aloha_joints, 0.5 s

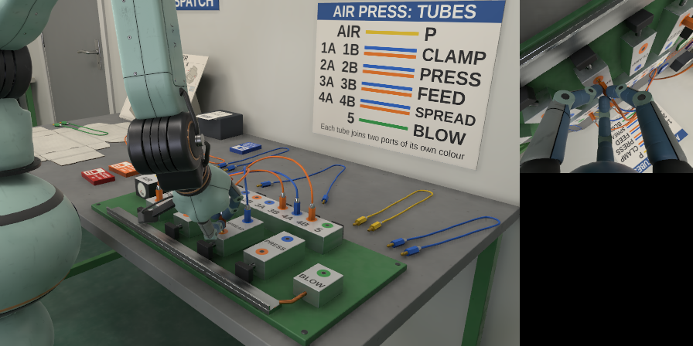R joints 85 41 127 -110 -55 4, 171 -328 73, 67 22 -71, 62 35 70, 7, tips 0 -15 147, 9 3 145, -10 2 145. Torso joints 292. Base. Camera -382 -778 406, 78 52 -34, 55 -83 0
[1.489, 0.719, 2.213, -1.924, -0.955, 0.062, 0.05, 0.000, -0.015, 0.147, 0.009, 0.003, 0.145, -0.010, 0.002, 0.145, 0.292, 0.000, 0.000, 0.000]

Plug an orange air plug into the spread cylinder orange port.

[1.430, 0.680, 2.235, -1.930, -0.812, 0.120, 0.00, 0.000, -0.015, 0.147, -0.005, -0.001, 0.137, 0.005, -0.001, 0.137, 0.292, 0.000, 0.000, 0.000]
